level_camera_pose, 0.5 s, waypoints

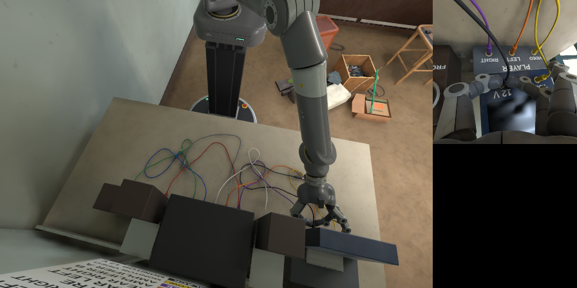R 340 754 48, 13 71 -69, 98 -21 -3, 4, tips 0 -16 158, 30 96 176, 0 11 159, -30 94 176. Base. Camera 863, 0 90 43, 100 0 0
R585688262513571431598479497004t500500500i500500500m500500500r500500500 B500500500

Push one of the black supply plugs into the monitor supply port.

R584688260512570430598479496000t500507495i500510495m500490494r500511495
